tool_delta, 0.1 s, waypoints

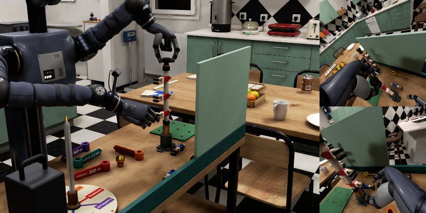R -34 450 1279, 44 62 65, 82 0 -57, 25, tips 15 19 124, 15 74 125, 6 44 74, -10 40 66, -21 39 60. L 23 248 1354, 4 99 -14, -96 0 -29, 28, tips 15 -25 124, 24 -69 125, 6 -68 125, -10 -40 66, -22 -39 60. Base. Camera 600, 0 30 95, 100 0 0

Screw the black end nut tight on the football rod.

R500500500499500501501t500500501i500501500m500500500r500500500l500500499 L500501501507499452495t500494499i499502500m500503499r500500500l501500499 B500500500
